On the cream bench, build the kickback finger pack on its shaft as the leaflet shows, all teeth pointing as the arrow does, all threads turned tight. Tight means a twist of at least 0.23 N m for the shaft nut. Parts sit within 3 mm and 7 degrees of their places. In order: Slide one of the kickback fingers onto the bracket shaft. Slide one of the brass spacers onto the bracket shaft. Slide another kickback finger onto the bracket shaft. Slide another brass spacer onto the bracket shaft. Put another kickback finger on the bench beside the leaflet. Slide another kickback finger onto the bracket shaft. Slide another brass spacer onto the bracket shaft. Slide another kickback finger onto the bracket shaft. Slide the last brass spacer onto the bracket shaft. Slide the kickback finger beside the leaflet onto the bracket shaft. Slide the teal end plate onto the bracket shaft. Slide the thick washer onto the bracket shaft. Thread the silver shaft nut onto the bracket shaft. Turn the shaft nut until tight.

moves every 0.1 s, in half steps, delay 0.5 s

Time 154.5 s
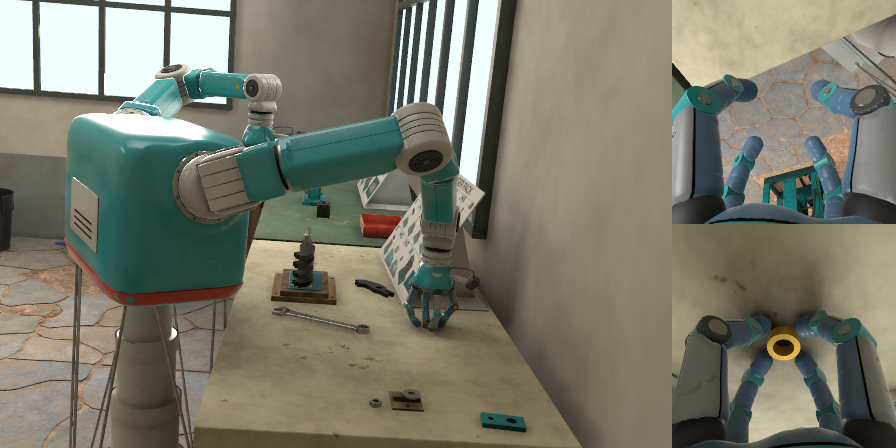C513 R555638613500600500401500487031t500478623i521500623m500521623r478500623e535538560 L455585705500600500539500408059t500536624i536500623m500464623r464500623e395537746

Rt500506497i489500495m500489495r511500495
Rt500513492i480500488m500480488r520500488
Rt500517490i474500484m500474484r526500484
hold
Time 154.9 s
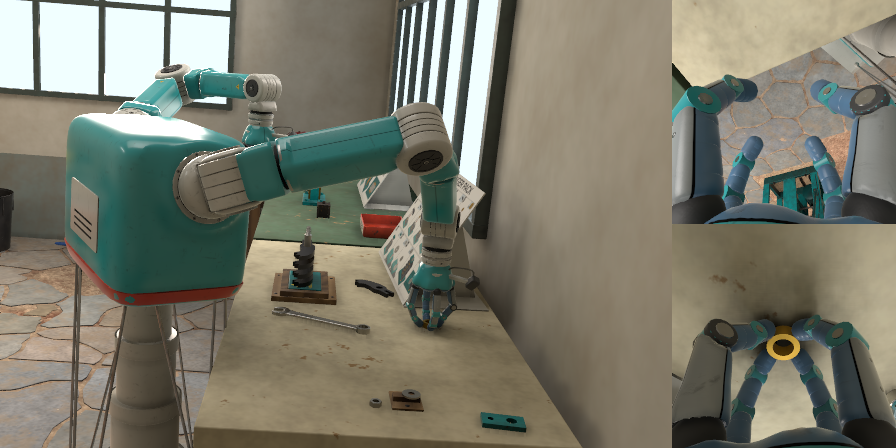C513 R555638613500600500401500487022t500482623i517500624m500517624r482500624e535538560 L455585705500600500539500408059t500536624i536500623m500464623r464500623e395537746

Rm500476485
Ri476500485
hold
hold
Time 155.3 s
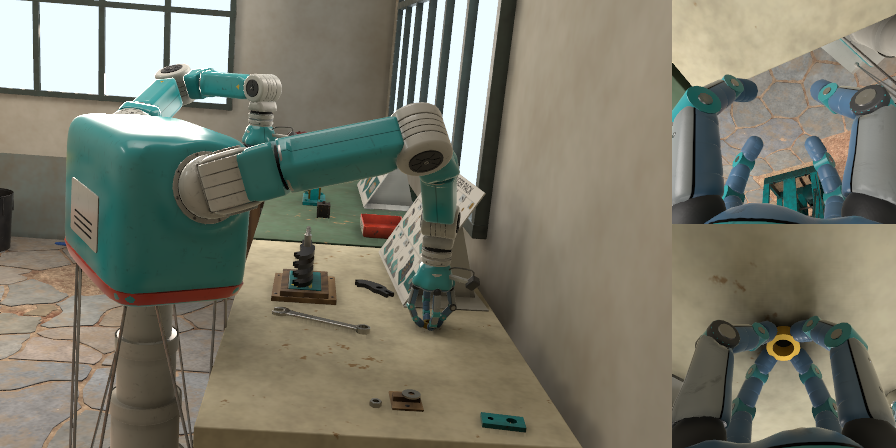C513 R555638613500600500401500487019t500484622i516500622m500516622r484500623e535538560 L456585705500600500539500408059t500536624i536500623m500464623r464500623e395537746

R498478498
R496460500500498500500
R487440507500494500500
R475426514500490500500
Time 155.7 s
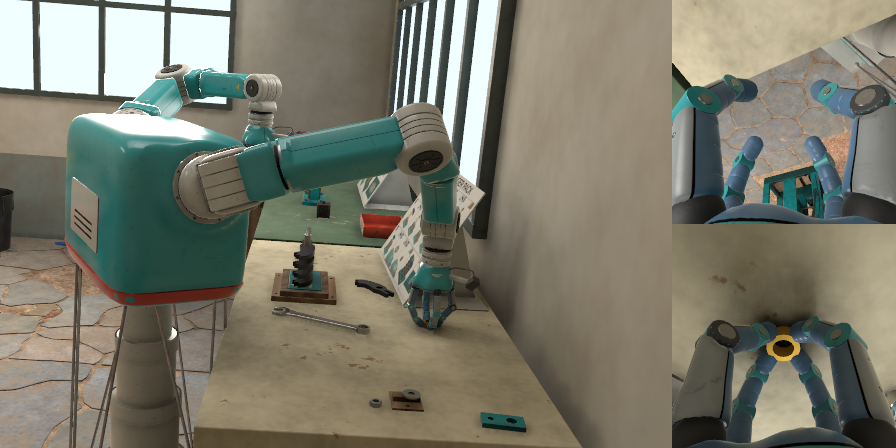C513 R555638613500600500401500487019t500484622i516500622m500515622r484500623e535538560 L456585705500600500539500408059t500536624i536500623m500464623r464500623e395537746

R458418527500484500500e480450503
R441416538500480500500
R431420546500476500500
R427428547500476500500
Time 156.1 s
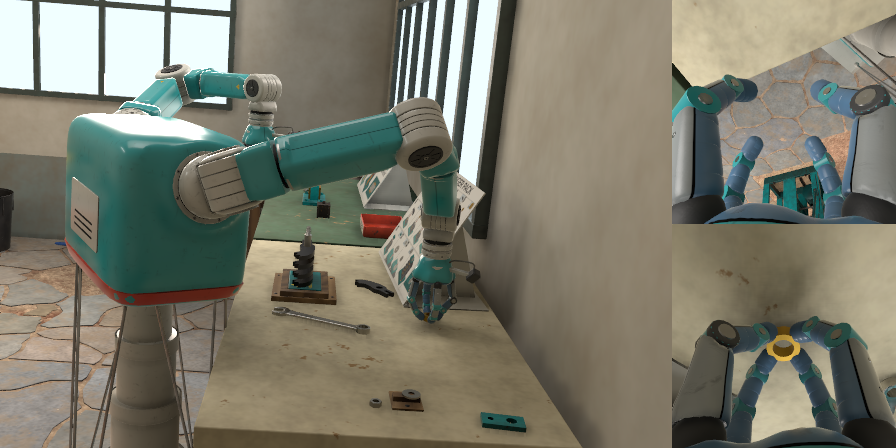C513 R554631614500600500401500485019t500484622i516500622m500515622r484500623e533534558 L456585705500600500539500408059t500536624i536500623m500464623r464500623e395537746

R425436549500476500500
R420440553500476500500
R416446557500474500500
R414454556500474500500
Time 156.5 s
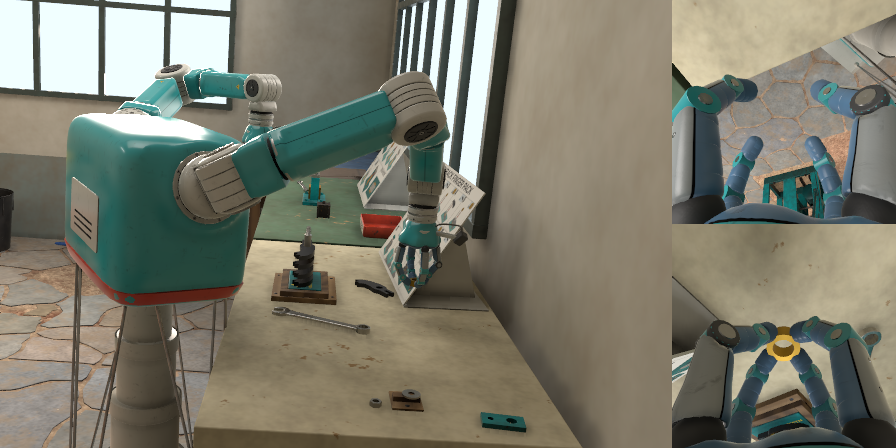C513 R543614621500600500404500472019t500484622i516500622m500515622r484500623e529523559 L455585705500600500539500408059t500536624i536500623m500464623r464500623e395537746

R412460556500476500500e470474554
R410466558500476500500e468478560
R410476562500476500500e468486564
R410484560500476502500e468494566
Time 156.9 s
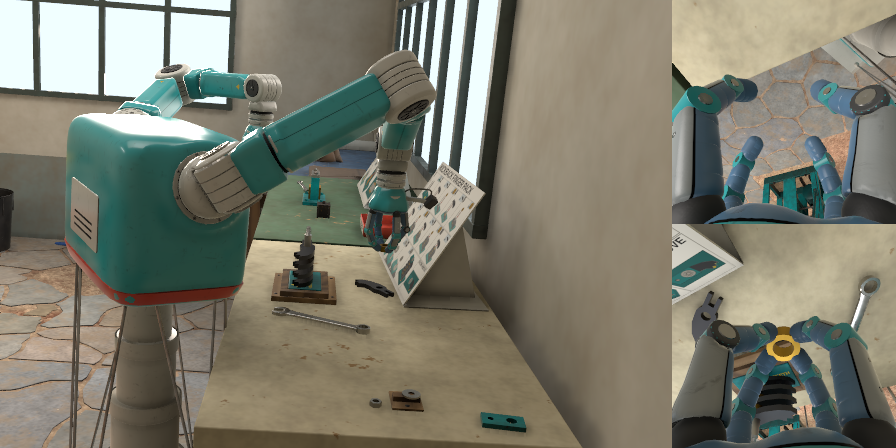C513 R526601633500600500411500454019t500484622i516500622m500515622r484500623e524516566 L455585705500600500539500408059t500536624i536500623m500464623r464500623e395537746

R412492558502478502500
R420500553502480500500
R433506544500486500500
R450508533500490500500
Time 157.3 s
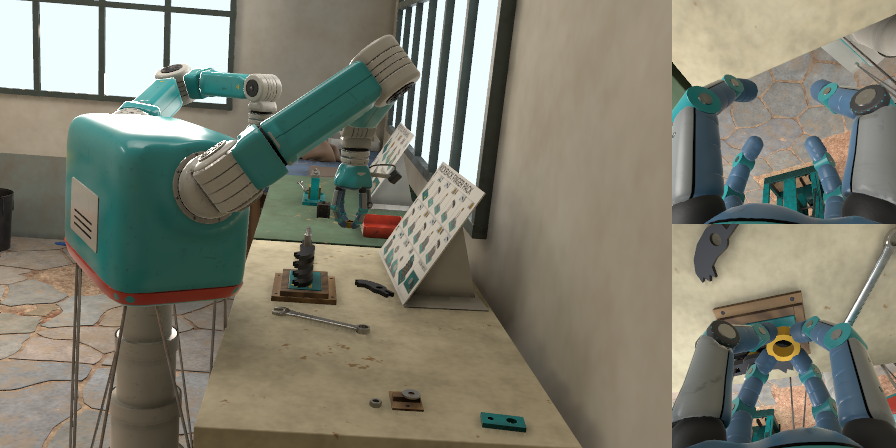C513 R507595646500600500421500439019t500484622i516500622m500515622r484500623e517512579 L455585705500600500539500408059t500536624i536500623m500464623r464500623e395537746

R473504518
R492500505
hold
hold
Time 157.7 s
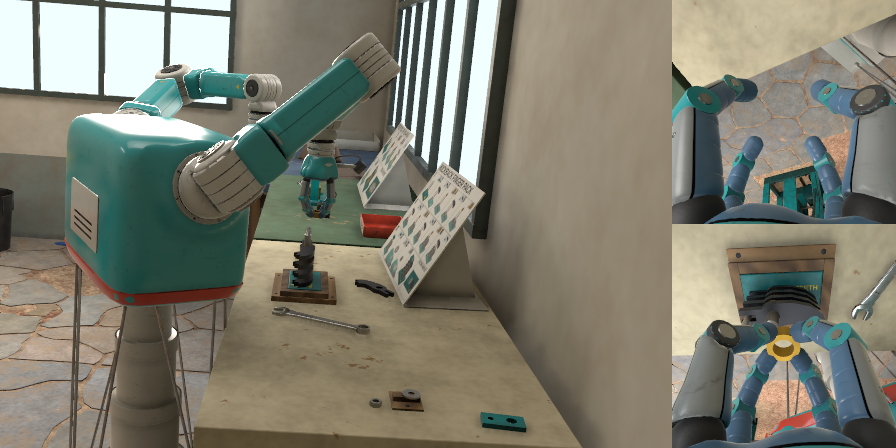C513 R490595657500600500430500428019t500484622i516500622m500515622r484500623e510512593 L455585705500600500539500408059t500536624i536500623m500464623r464500623e395537746

hold
hold
R509500493
R519506489502500498500
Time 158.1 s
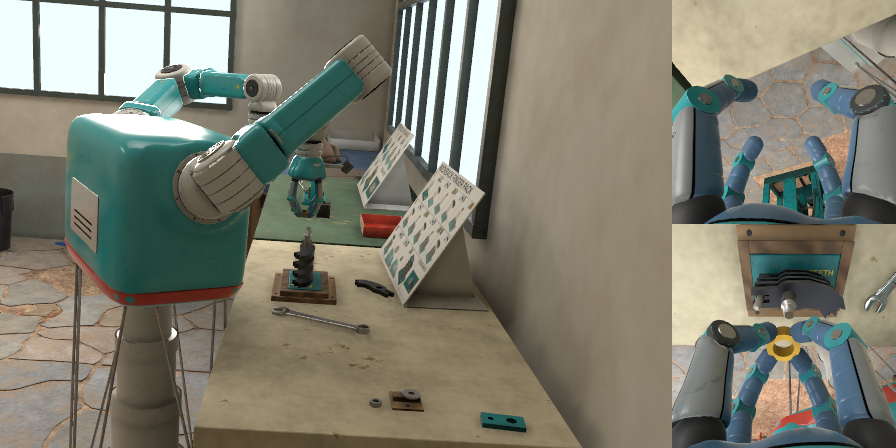C513 R486596659500600500432500427019t500484622i516500622m500515622r484500623e508513596 L456585705500600500539500408059t500536624i536500623m500464623r464500623e395537746

R514512493
R504516498
R498518500
R498520500
R498520498
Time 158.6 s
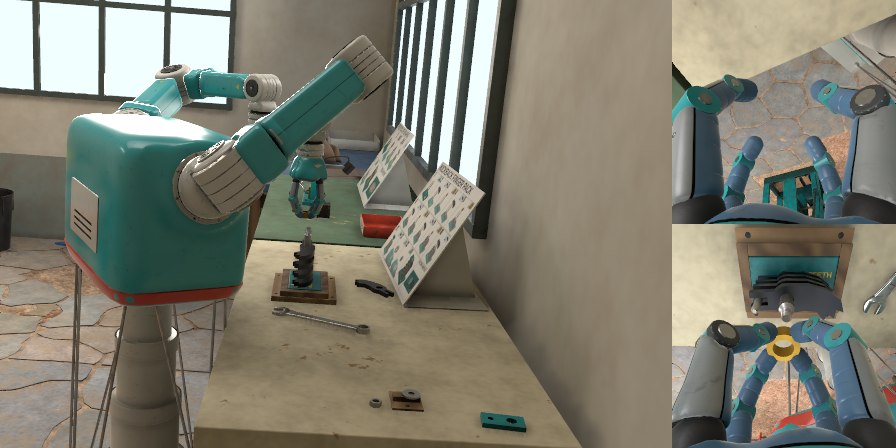C513 R488597658500600501432501427019t500484622i516500622m500515622r484500623e509513594 L455585705500600500539500408059t500536624i536500623m500464623r464500623e395537746

R498518500
R500516500
R500516500
R498516498
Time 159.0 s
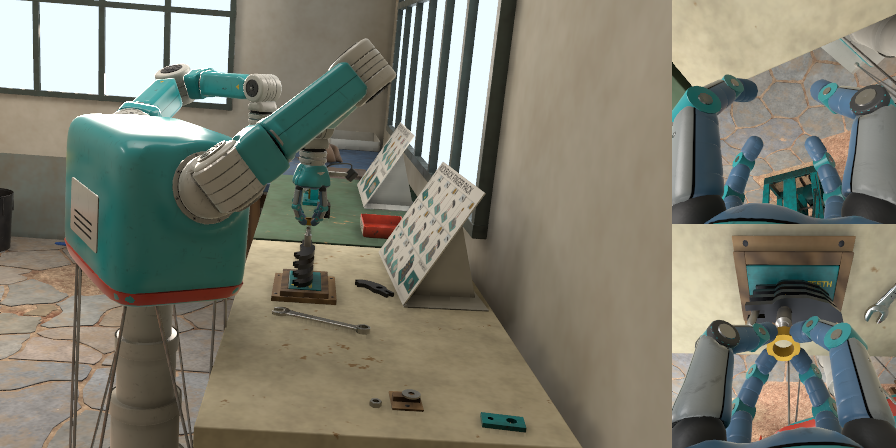C513 R489601658500600501432501427019t500484622i516500622m500515622r484500623e510515595 L455585705500600500539500408059t500536624i536500623m500464623r464500623e395537746

R498514500
R498518500
R500522500
R500522498
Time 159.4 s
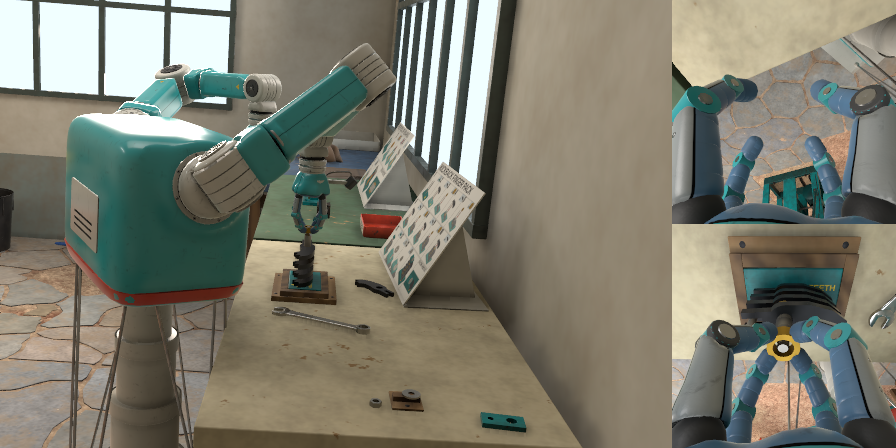C513 R489606658500600501432501427019t500484622i516500622m500515622r484500623e511517597 L455585705500600500539500408059t500536624i536500623m500464623r464500623e395537746

R498518500
hold
R498500500
hold
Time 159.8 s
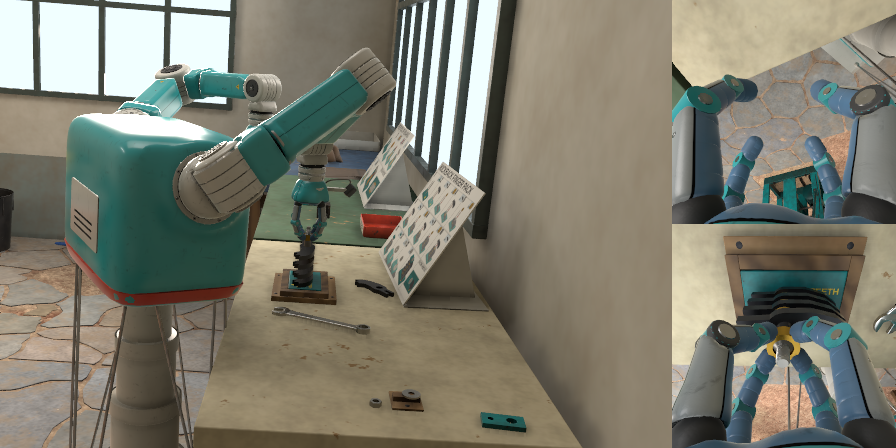C513 R489610658500600501432501427019t500484622i516500622m500515622r484500623e511519598 L455585705500600500539500408059t500536624i536500623m500464623r464500623e395537746

hold
hold
Rt500508496i487500494m500487494r513500494
Rt500501500i499500500m500499500r501500500
